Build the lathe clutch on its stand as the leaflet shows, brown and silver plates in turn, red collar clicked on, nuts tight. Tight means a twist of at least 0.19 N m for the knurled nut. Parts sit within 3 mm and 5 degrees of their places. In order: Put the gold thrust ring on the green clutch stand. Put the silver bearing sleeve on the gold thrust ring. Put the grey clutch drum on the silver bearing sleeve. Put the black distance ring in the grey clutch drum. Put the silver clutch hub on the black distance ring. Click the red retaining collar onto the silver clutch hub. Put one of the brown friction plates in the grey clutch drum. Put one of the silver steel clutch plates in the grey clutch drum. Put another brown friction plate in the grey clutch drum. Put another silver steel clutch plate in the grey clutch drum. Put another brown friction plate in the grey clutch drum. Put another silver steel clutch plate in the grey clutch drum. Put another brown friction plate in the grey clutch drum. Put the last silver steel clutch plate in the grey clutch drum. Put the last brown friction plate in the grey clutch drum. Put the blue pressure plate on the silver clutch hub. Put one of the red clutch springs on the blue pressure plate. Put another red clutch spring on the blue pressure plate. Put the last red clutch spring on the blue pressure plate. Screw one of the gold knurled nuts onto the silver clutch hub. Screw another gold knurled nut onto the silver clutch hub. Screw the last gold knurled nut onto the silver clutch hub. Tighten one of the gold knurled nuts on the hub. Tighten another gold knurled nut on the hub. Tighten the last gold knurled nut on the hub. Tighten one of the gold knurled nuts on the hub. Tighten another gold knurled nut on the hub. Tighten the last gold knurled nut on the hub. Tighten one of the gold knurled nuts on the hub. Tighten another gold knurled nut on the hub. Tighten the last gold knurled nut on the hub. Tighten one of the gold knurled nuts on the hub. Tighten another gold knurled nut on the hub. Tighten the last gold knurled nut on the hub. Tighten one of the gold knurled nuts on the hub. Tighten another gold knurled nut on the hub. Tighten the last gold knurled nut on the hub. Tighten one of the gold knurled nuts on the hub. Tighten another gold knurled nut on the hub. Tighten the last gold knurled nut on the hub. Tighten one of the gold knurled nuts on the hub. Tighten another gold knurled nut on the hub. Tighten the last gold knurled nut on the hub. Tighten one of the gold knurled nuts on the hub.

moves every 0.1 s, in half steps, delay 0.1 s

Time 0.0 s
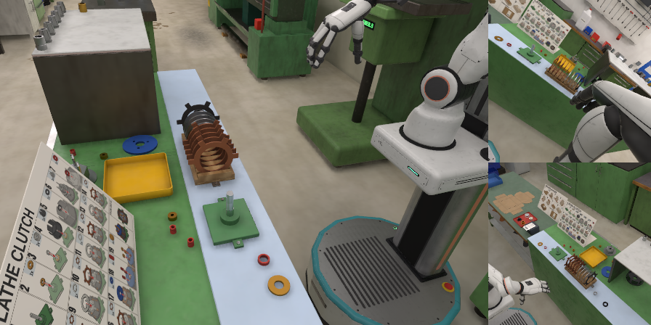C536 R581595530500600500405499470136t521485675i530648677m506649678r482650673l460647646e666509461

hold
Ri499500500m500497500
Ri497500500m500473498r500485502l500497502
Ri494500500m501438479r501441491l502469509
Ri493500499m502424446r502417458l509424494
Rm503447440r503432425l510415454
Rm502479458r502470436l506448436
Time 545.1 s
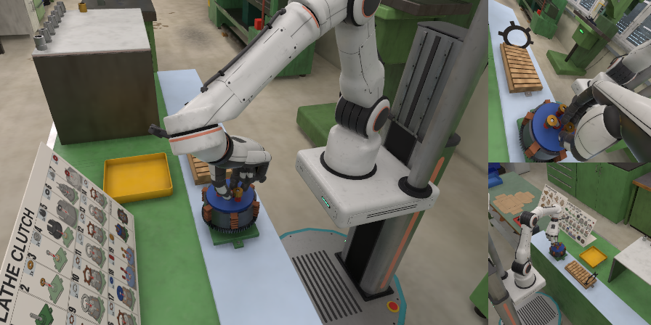C536 R498631402503600507557492582024t524546675i534586677m510596678r486559583l468559574e552529430

R506474504498422501500t498498501i500502501m500496500r500500505l501500502
R503480516500416500500i500497500m500495500r500500503l500500502
R497488535501416502500m500496500r500500503
R494494557501414502500i500497499r500500503l500500502
R495500559501416502500t500501500r500499502l501500502
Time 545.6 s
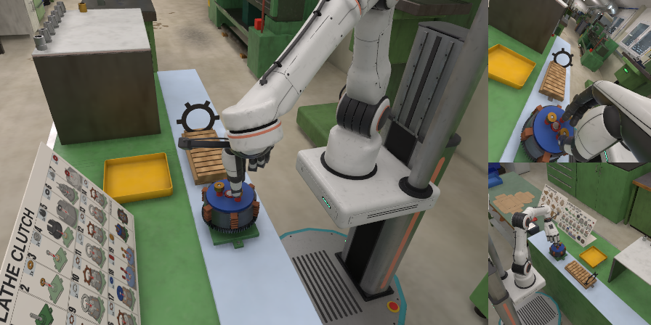C536 R498627405498600507492493599029t521542676i533592679m509591678r486558591l469557581e567521439

R499504540501416502500t500507499l501500502
R503516527503414501500t497511498i500495500m500495500r500499501l501499503
R503528520503416503500i500496500
R504532518505436502500t494511498i500495500m500495500
R505530513505470502500t495506499i500495500m500504502
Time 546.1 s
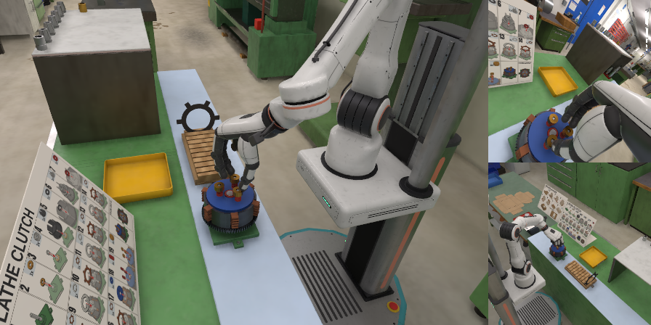C536 R497627412493600501421494562033t526531678i534587678m509585676r486557594l470556584e589517464

hold
Rt500499500i500495500m501511506
R503520508i500495500
Ri500495500m501511506
Ri500495500
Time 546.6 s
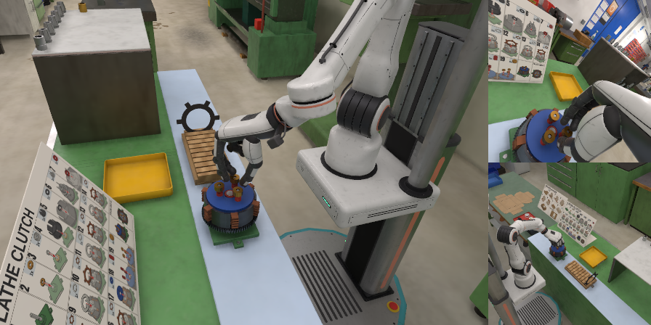C536 R497629413491600503414491550020t521537677i534580678m508578671r486557594l470556585e591517467

R502518506t500504500i500499500
Rt501513498i499496498m500507506r500500498l500500498
Rt502525494i498491496m500501504r500500496l501500496
Rt503534488i497485494m500495501r500500496
Ri497488495m500495501r500500496l501501496
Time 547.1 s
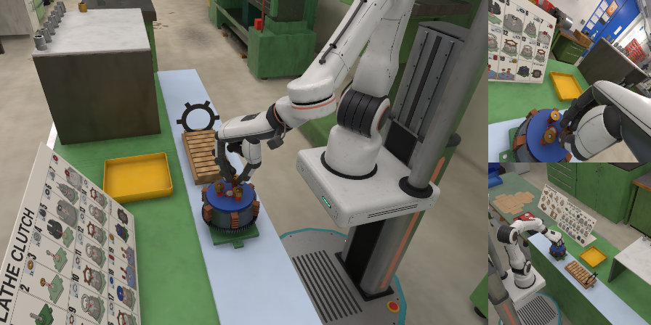C536 R497629413491600503414491550004t522549675i533572676m508578671r486557592l470556583e591517467

Rt500519493i498493498m500498503r500500496l501501496
Rr500500496
Rt499518494i498490497m500500503r500501496l500501497
Rt499520493i497489496m500499503r500501496l500501497
Rt499521492m500498502l500501497
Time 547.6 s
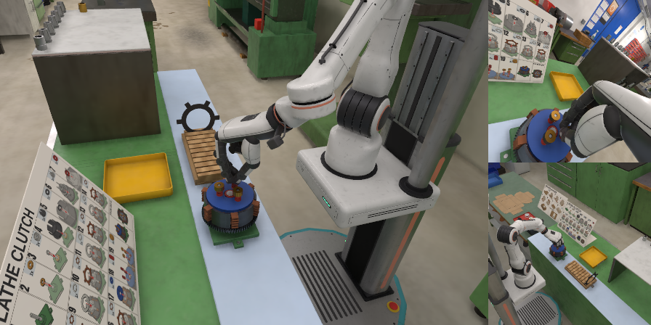C536 R497629413492600503414491550000t525556673i533570677m508572670r486557586l470557577e591517467

Rt499523491i496487494r499501497l500501498
Rt499524490i497487494m500497501r499502498l500501498
R505518507499520498500t500525490m500497501
R505518507499554498500t500525490i496484494m500497501r500502498
R504520505499578498500t500526489i496486493m500496500r500502498
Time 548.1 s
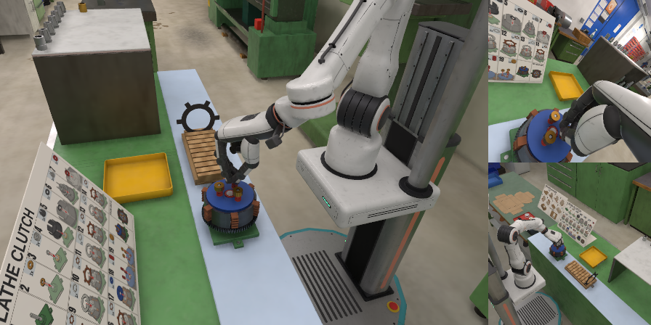C536 R497629413492600503416492554000t525557674i533571677m508570670r486559581l469559573e590517466

R503518503502584499500t500526489i496485493m500497501
R502518506501584497500
R498516507501584497500l500501499
R500516506501566497500t500521492i496483494m500501502
R504516505501532497500t499516494i496485495m500503503r499500500l500500501
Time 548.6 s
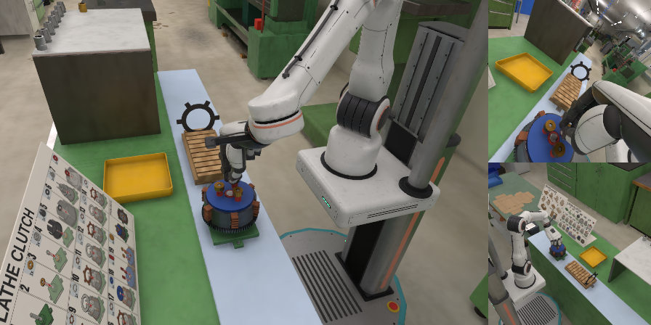C536 R496629413496600506477493597000t525559673i533572678m508565670r486560580l469559573e572519445

Rt499512496i496488496m500505504r500500502l501499502
Rt498508497i497491496m501506505r500499503l501498503
Rt498504499i498493497m501508506r500499503l501498503
Rt497499500i499495498m501510507r500499504l501499503
Rr500499504l501499504
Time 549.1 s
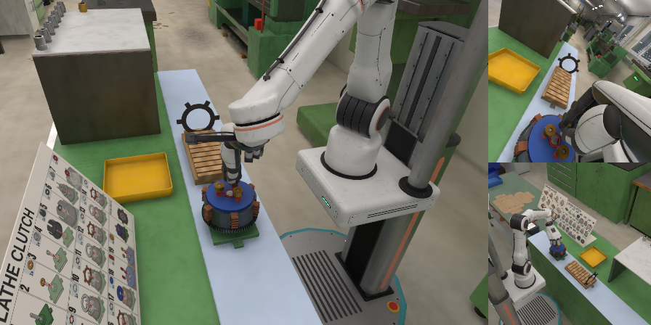C536 R496629413497600507490493599000t524557675i534571678m508566670r486559583l469558575e569520442

Rr500499504
Rt498502500l501499503
Rr500499502
hold
hold
R504516505500538500500
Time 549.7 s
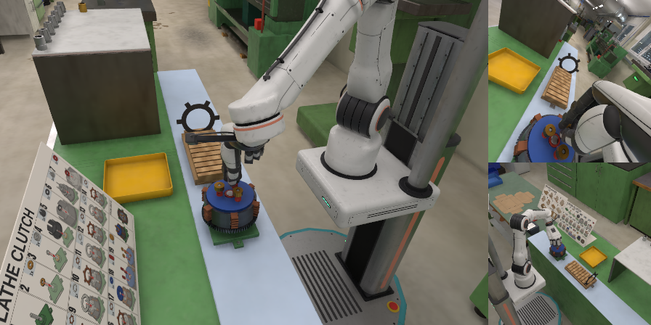C536 R496629413498600507490493599000t523555676i534570678m508566670r486558589l470556580e569520442

R503516503500572500500
R501516504501584497500m501510507
R501516504501586497500
R504516505499584498500
R506516504499578498500
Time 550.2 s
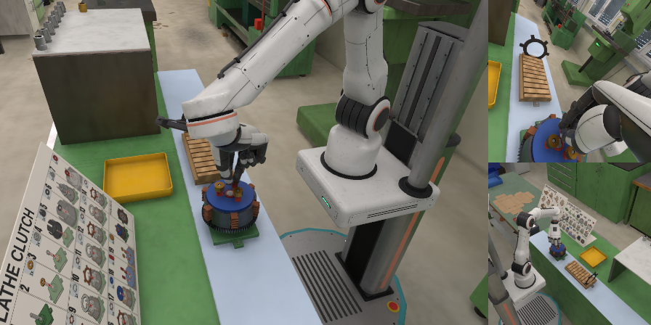C536 R496629413502600507546493588000t523555676i534570678m508568671r486558589l470556580e556525436

R507516502499552498500t499504499m501508506
Rt499502499i498497499
hold
hold
R509516497t499503499
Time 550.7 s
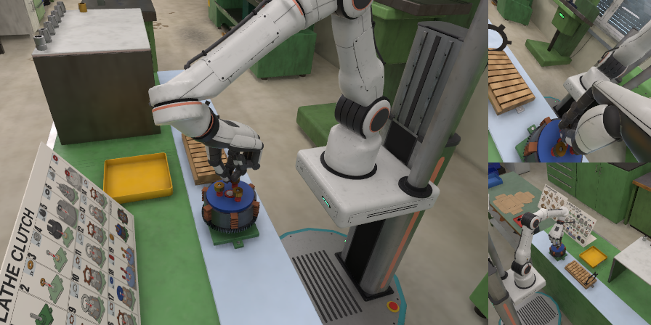C536 R495629414504600505575494566000t522555676i534569678m508568670r486558589l470556580e550527437

Rt500504499i499500499
Rt500505499i498498499m501507506
Ri498495499r500501499l500500499
Rt499502499i499496499m501508506
hold
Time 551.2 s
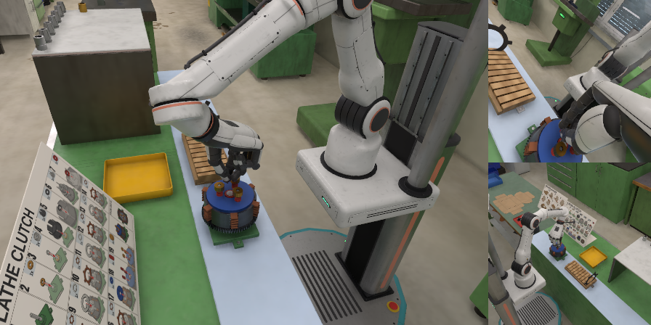C536 R495629414504600505575494566000t523556676i534570678m508568671r486558589l470556580e550527437

R509516497501506497500r500500501l501500501
R508516497501530497500
R508516497499554498500
R508516497499566498500
R508516497499566498500i498497499
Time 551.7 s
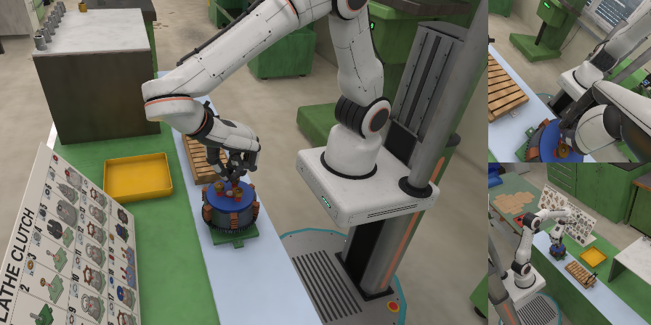C536 R495629414505600505587493549000t522555675i534569678m508568671r486558589l470556581e548528438

R507516495499566496500t500504499
R508516493497562497500t500505499i498496499m500507506r500500499l500500499
R507516491497538499500
Rt500502499i499497499m501508506
R506516487t500502499m501508506
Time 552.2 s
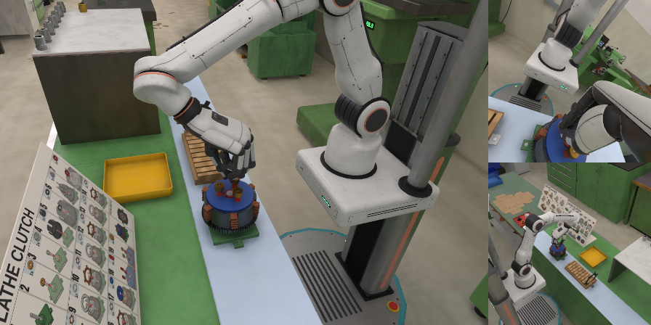C536 R495629416507600501600493499000t522555676i534568677m508568671r486558588l470556580e545527444

Rr499500501l500500501
R501500497500500500500
hold
Rt500504499i499502499l501500500
Rt501505499m500506504
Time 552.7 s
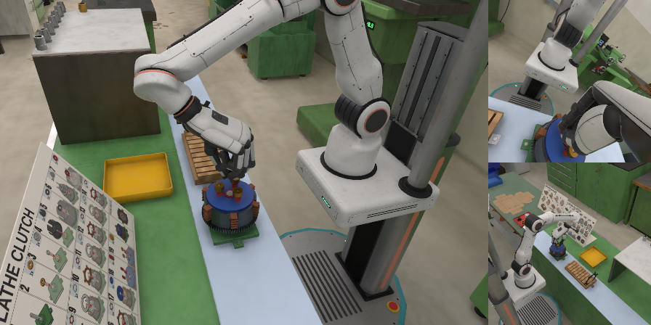C536 R495628415506600501600494499000t522554675i534567677m508570673r486558589l469556581e546527444

R503498501500500500500t501506498i499501499m500505503r500500499l501500499
hold
Rt501506498i499498499m500503502
Rt501506498i499497499r500500499l500501499
R503498501500500500500t501507498m500502501r500500498
Rt501508498i498496499m500501501l501501499
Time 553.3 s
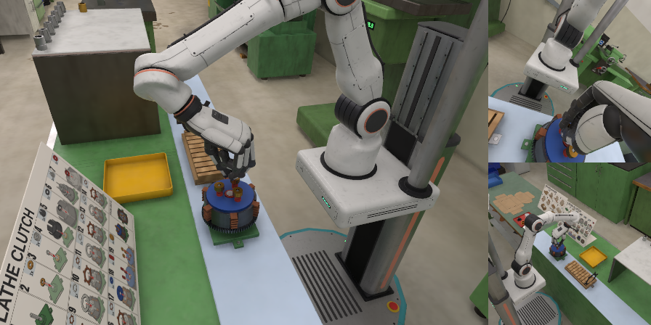C536 R495628415506600502600494500000t522558674i534570677m508571674r486558588l470556580e546527444

Ri498495498r500501499l501500499
Rt501509497i498494498m500499500r500501499l501500499
Rl500500499
Rt501509496m500498499r500500499
Rt501504497i500499498m500502500r500500501l501500500
Rt500493500i502513502m501510502r500500503l501500502
Rt500484502i503518501m501516503l500500504
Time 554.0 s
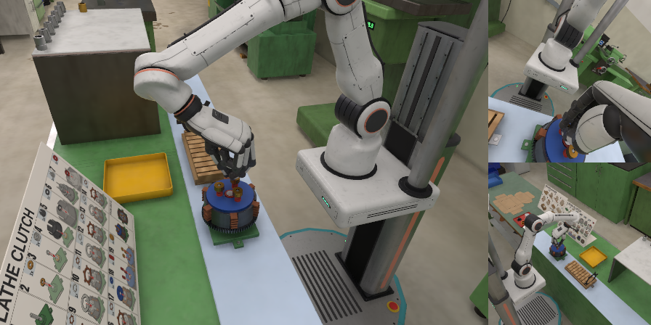C536 R495627416506600502600494500000t521559674i533571677m508572674r486559586l469557578e546527444

Rt499483503i501512501m501516504r500500503l500500504
Rt500489502i499511500m500514503r500500503
Ri499505500m500512503r500500503l500500502
Ri499503500m500510503r500500503l500499502
R503502501500498500500m501508503r500499502
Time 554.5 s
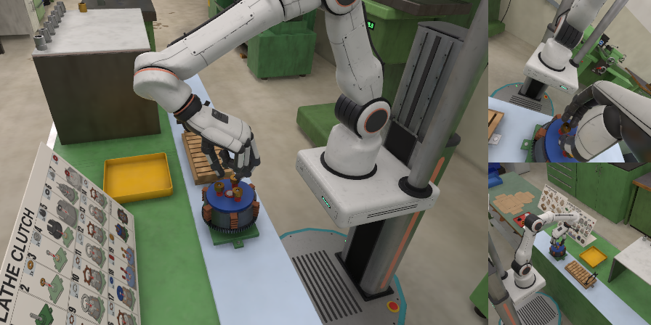C536 R495627415506600501600494500026t521542676i534591678m509589676r486559591l469557583e546527444

R505502496499466496500t500501500l501499501
R508504487499422496500m501507503r500499501
R509502484502394499500
R509494490503386501500m500496500
R510494492502386499500m499494499
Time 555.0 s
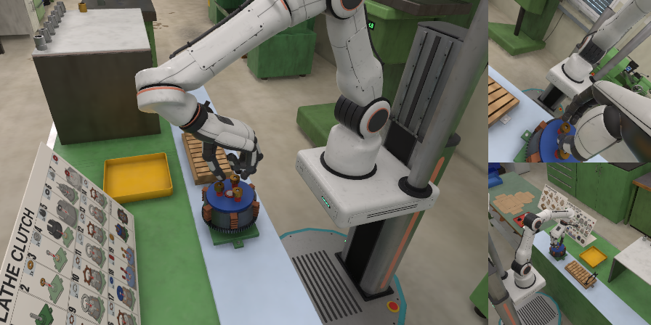C536 R495627414506600504588493547029t526543676i534591678m510597679r486557594l470556585e548527438

R505496496503386501500t497498501
R504500499503384501500t499499501
R507498502503384501500m500499499
R508500504501386502500
R508504504501384502500t501502500i500498500m500498500
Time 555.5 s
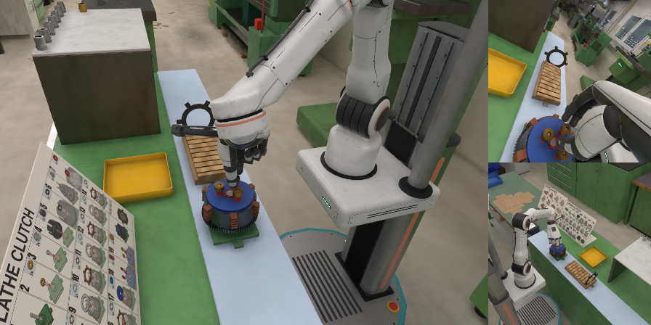C536 R497627413499600507498493600027t521543677i534591678m509591678r486557594l470556585e567520442

R506510504501390502500t500505500i500494500m500495500
R504516505501398502500t500504500
R502516506499420503500t500505500i500494500m500499500
R503508503499458503500t500500499i500494500m500501500
Ri500494500
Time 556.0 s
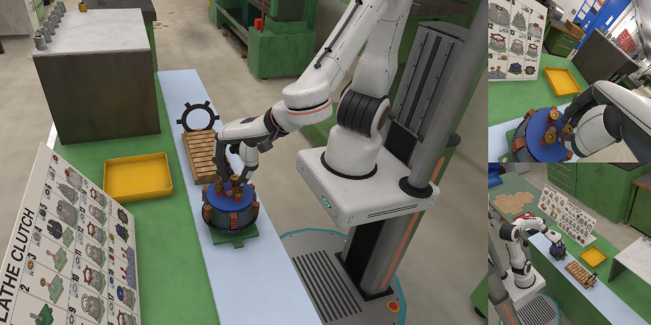C536 R497631414493600504417492555018t522547677i534584678m509587678r486557594l470556585e589517465

Ri500494500
Rt499500500i500493499
Rt500507498i499496498m500495498r500500499l500500499
Rt500515496i498494497m500492497r500500496l501500496
Rt501517495i497493497m500491497
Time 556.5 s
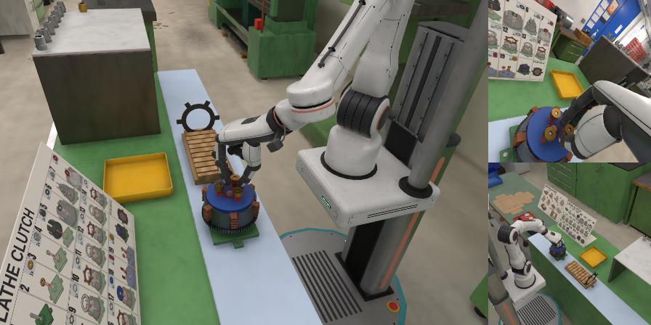C536 R497631414492600503414492550014t522546676i534576678m509588678r486557593l470556584e591517467

Rt501520494i498491496m499491496r500500496l501501496
Rt501523492i497490496m499489495r500500496l501501496
Rt501526491i497488495m499487494r500500496
Rt502529489i497488495m500486494r500501496l500501497
Rt502532487i497486494m500484493r499501496l500501497
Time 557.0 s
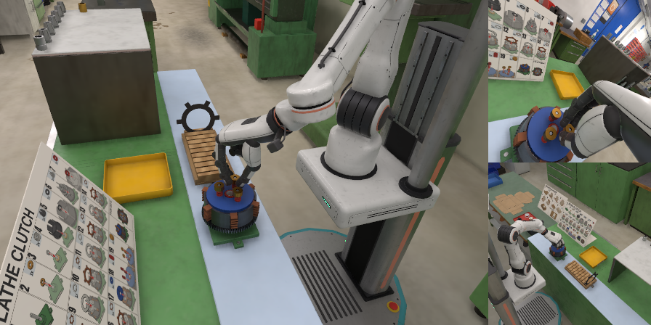C536 R497631413492600503414492550010t522549676i533575677m508586677r486557587l470557578e591517467

Rr499501496l500501497
R499498503500514500500r499501496l500501497
R496498501500546500500
R494498500499572498500m499483492r500502498l500501498
R494498500499580498500
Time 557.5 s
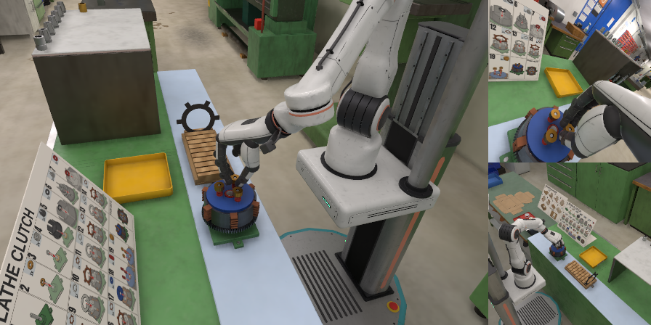C536 R497631413492600504423492563009t523550676i533575677m509587678r486558581l469559573e587517462

R494498502500584500500
R495498504502582499500t503530488i497489495r499502499
R496498506501570497500
R498498505499536498500
R501498502500510500500
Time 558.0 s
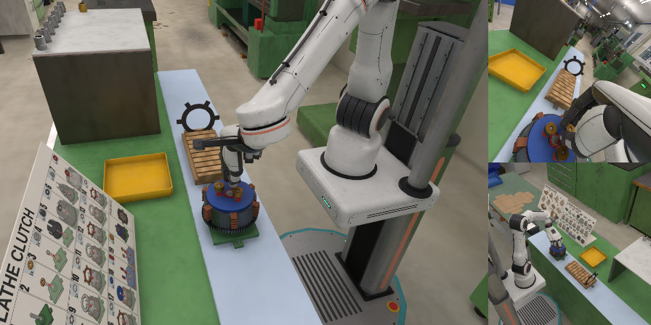C536 R496631414497600507486492599009t522551675i533574676m509588678r485561579l469559572e569520443

Rt503529489i498490496
R501498502t502522492i499494497m499485493r500501499
Rt502520493i499495498m499486494
hold
hold
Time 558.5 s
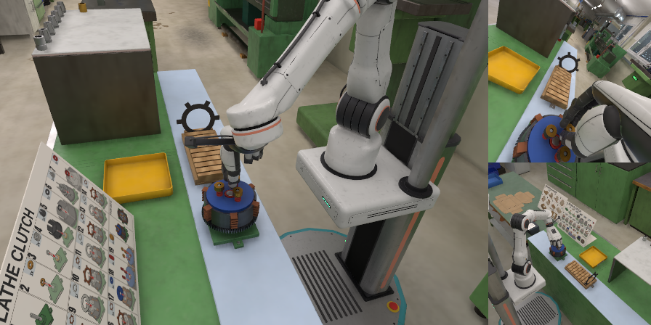C536 R496631414498600508491492599009t522550675i533574676m509588678r485561579l469559572e568520442

hold
R499498503500536500500
R499498504500570500500
R499498504500580500500t501523492i498492497m499484493
R500498506498582501500t501526490i498490496m499482492
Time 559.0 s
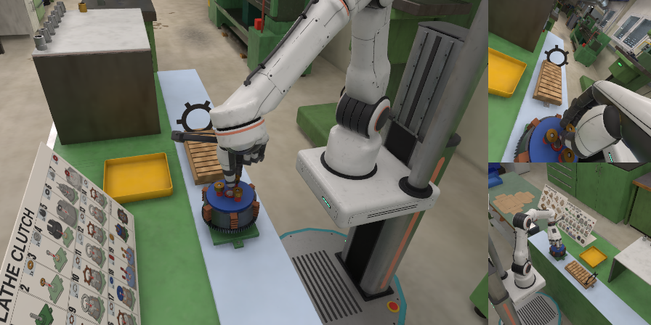C536 R496631414500600508517492598009t522551675i533575677m509588678r486561579l469559572e562522438

R502498506497584499500t502529488i497489495m499480491
R502498506497576499500
R503498503499544498500t502530488i497488496m499479491
R504496501499514498500
R504496499498502501500
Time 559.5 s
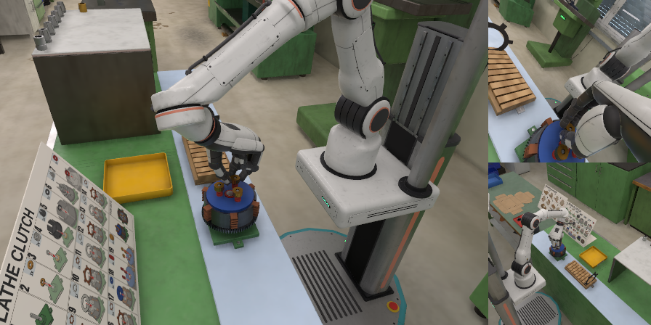C536 R496631415505600506575492566008t523552675i533574677m508588678r486561579l469559572e550527437

hold
hold
R503498501500500500500
hold
hold
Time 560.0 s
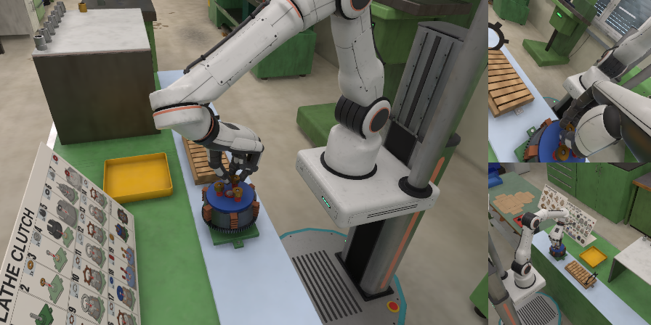C536 R496631415505600506576492564007t523551675i534573677m508587678r486561579l469559572e550527437

Rt500530488i497490495m500479490
R503498501500500500500
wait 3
Rt500528489i498491496m499480490
Rt500514495i499496498m500490496
Rt500499500i499500500m500500501
Ri500501500m500501500r501500500l499500500
Rt500499500i500501500m500501500
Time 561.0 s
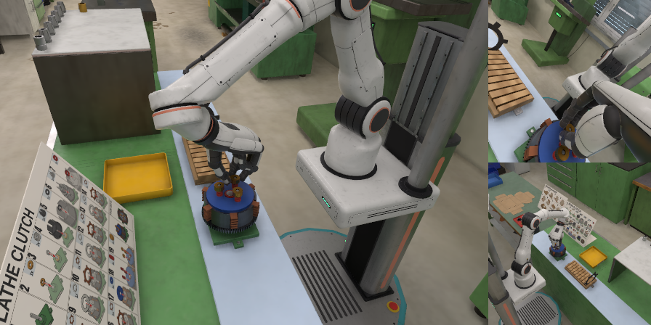C536 R496631415505600506577492564011t523549676i533575677m508588679r486561579l469559572e549527437

Rt500499499i500502499m500502499
Rt500497500i500503500m500503500r499500500l501500500
Rt499494500i501513500m500505499r499499502l502498503
Rt499492501i501516501r499497509l501499504
Rt498492502i499512501m501500500r500498506l501498508
Rt497491502i499503501m501497500r500498509l501499504
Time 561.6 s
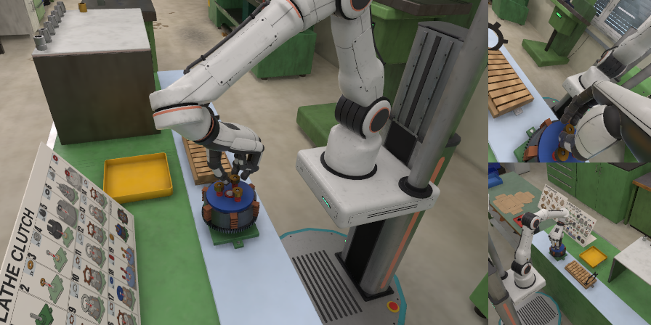C536 R496631415505600506576492564023t523547675i535587677m508594678r486560582l469558575e549527437

R501492496498470501500t497491502m500496500r500499507l502497505
R506480485498428501500t497491502r500499506l501498504
R509476482500406500500t496490502
R507484489501398502500t497490502l500500502
R506492500501400502500t500501500r500500501l500501502
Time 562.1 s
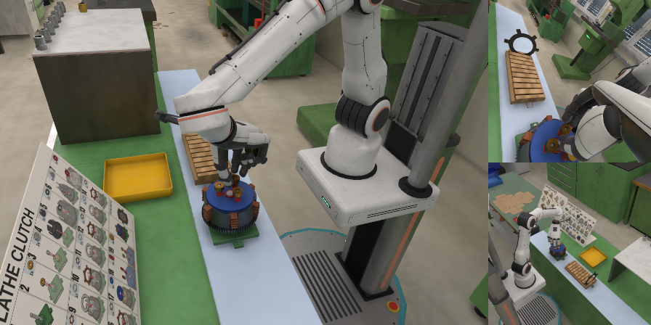C536 R497628413502600507542493591030t520539677i534590678m509590678r486557593l470555583e558524437

R508496504502400499500t499505499
R511500502502402499500t493507498
R515504506500402500500t488506498
R517512511500400500500t486506499i500495500m500496500l501500500
R518520515502402499500
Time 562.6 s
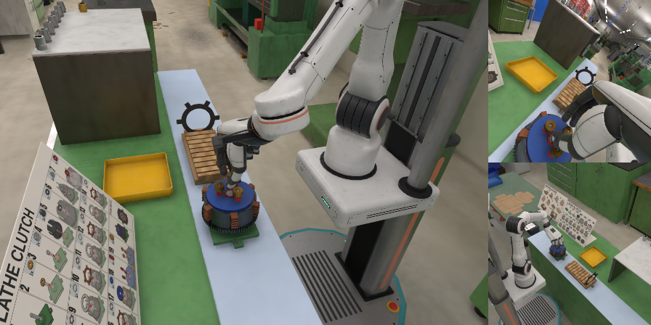C536 R496628412494600505451492587027t539542676i534590678m509590678r486557594l469556585e579517452

R518522515502422499500i500495500m500496500
R505510502498460501500t497496501i500495500m500501500
Rt500502499i500498499m500498499r500500499
R500500500t501516495i498492497m500491496r500500496l500500497
Rt503529490i497487495m499485494l501500496
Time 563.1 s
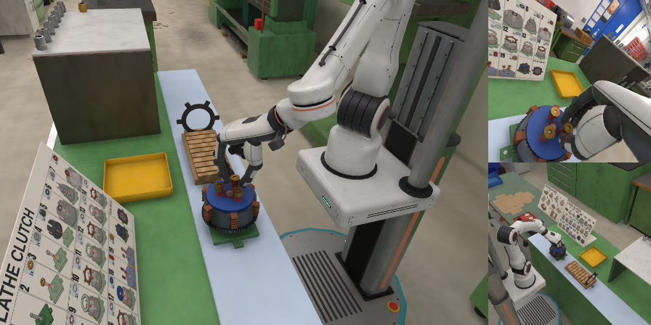C536 R498631414493600502414492550020t522545676i534584678m509588678r486557594l470556585e592517468

Rt503530489i497484494m499483493r500500496
Rt502526490i498486495m500485494r500500496l501501496
R498498501500520500500t501519494i498490497m500488496r500500496
R496500495500552500500r500501496l501501497
R495500493502574499500t502521492i498490496m499487494r500501496l500501497
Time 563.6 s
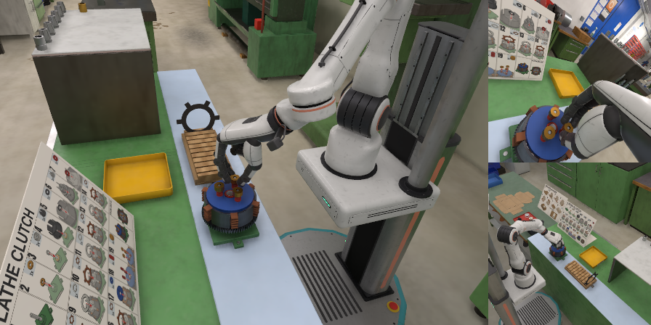C536 R498631414492600502417492555013t522550675i534582677m509586678r486557587l470557578e590517466

R494500496502584499500t503524491i498488495m500485493r500501496l500501497
R493500498500584500500t504527489i498486494m500483492r499501496l500501497
R493500498499582498500t504529489i497486495m500482492r499501497l500501497
R494498500499564498500i497487495r499501497
R496498499500528500500t505528489r500502498l500501499
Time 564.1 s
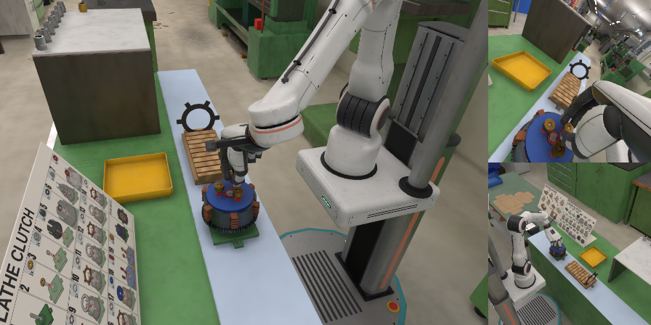C536 R497631413496600507478492597012t521551675i534581677m509587678r486558581l469558574e571519444

R497500499500506500500
hold
hold
R496498499498534501500
R496498499498570501500
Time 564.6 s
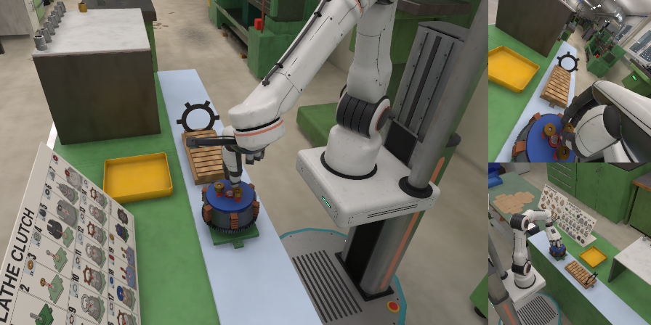C536 R497631413498600508491492599012t521551675i534582677m509587678r486560580l469559573e568520442

R494498500500582500500
R494498502499584498500
R495498504497584499500
R495498504498576501500
R497498503498546501500
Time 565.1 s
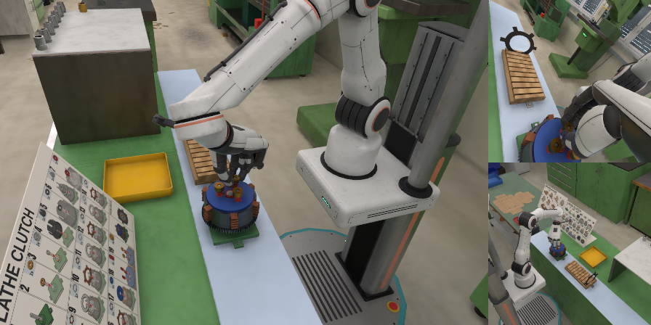C536 R496631414504600507560492580012t521551675i534582677m509588678r486560580l469559573e553526436

R498498501498516501500m499481491r499501499
hold
hold
R498498501498526501500
R498498501498554501500
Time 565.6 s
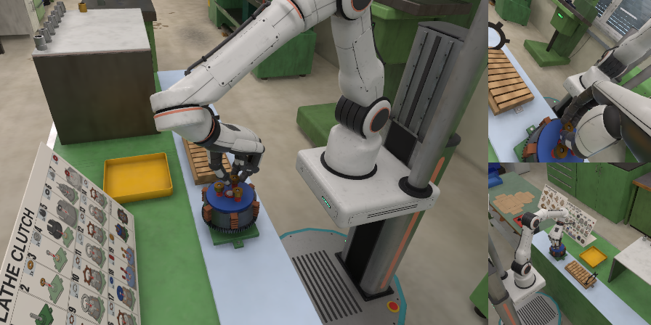C536 R496631414505600506575492565012t522551675i534582677m509587678r485561579l469559572e550527436

R497498503498564501500
R497498503498564501500
R499498503498564501500
R499498503498560501500
R499498503498538501500
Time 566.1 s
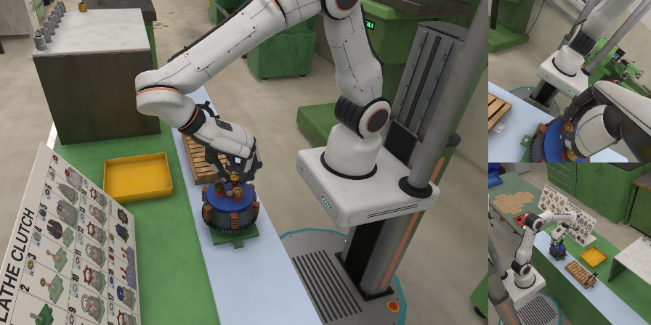C536 R496631415507600503599492515012t523551675i534583677m509587678r485561579l469559572e545528441

R498498501496514501500
hold
hold
R501498502500500500500
hold
R500500500
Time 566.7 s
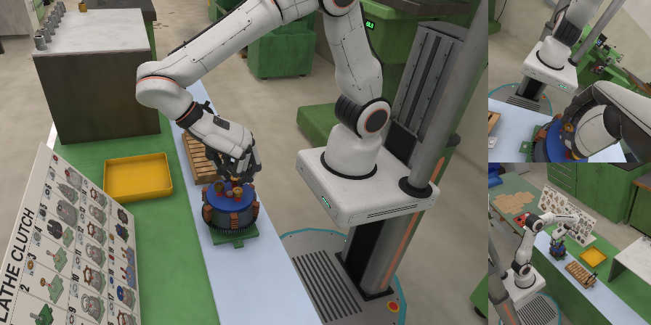C536 R497631415508600501600492498012t523551675i534583677m508587678r485561579l469559572e545528444

hold
R501498502
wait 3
Rt502525490
Rt501512496i498493498m500491496
Rt500499500i500501500m500500501r501500500l499500500
Rm500501500
Rt500499500i500501500m500501500
Rt500499500i500502500m500502499
Rt500498500r499500500l501500500
Ri500502500m500502500
Rm500501500
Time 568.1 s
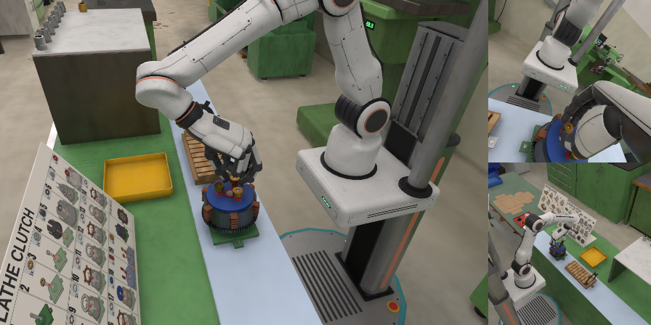C536 R496631415508600501600492498019t523548675i535587678m508591678r486561579l468559572e545528444

R501490497498470501500
R501478491498422501500
R504476488501392502500i500499500m500499500
R506484492503386501500m500498500
R505492496504386501500t500498500i500501500r500499502l501500502
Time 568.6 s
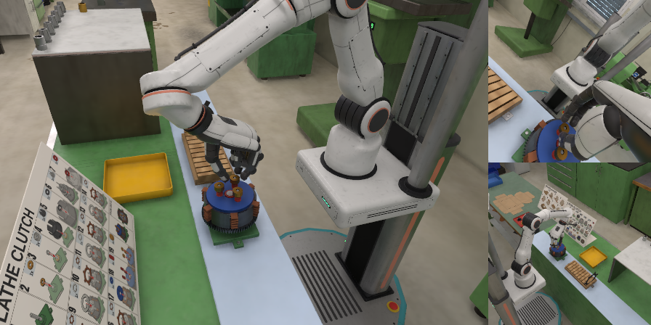C536 R496627413505600503584494554020t523547675i535587678m508591678r486560580l468559572e548527439

R506496498504384501500t499497501i499503500r500499505l502496504
R506498500503384501500t499497501r501496507l502496506
R509498501503384501500t499498501m500501500r500498509l500499506
R508500504503386501500l501500504
R508504504501384502500t500499500m501500500r500500506l501500506
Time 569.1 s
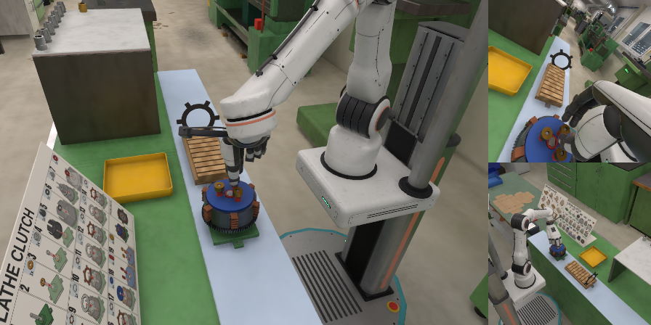C536 R497627413498600507489493599025t522544676i534590678m508590678r486557589l469556580e567520442

R506510504501392502500t500504500i500496500m501495500r500500504
R505516507501400502500m500495500
R502516506498416501500i500496500m500495500
R503508503498452501500t500499500i500496500m500501500
R503500501499486503500i500496500
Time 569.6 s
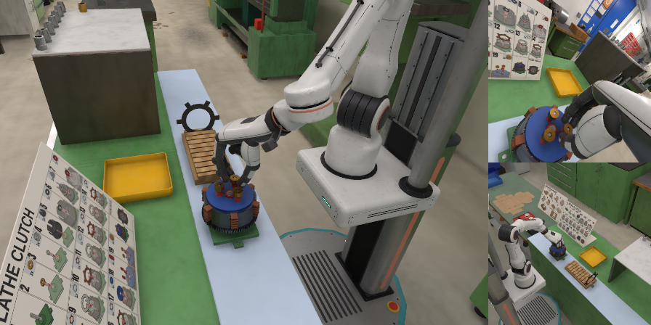C536 R498631414493600503415493552019t522546677i534585678m509586678r486557594l470556585e589517465

R500500500i500495500
Rt500502500i500499500m500498500
Rt501515496i499494498m499491497r500500497l500500498
Rt502523493i498491496m499488495r500500496l501500496
Rt502523493i498490496m499488495r500500496
Rt501523492r500500496l501501496
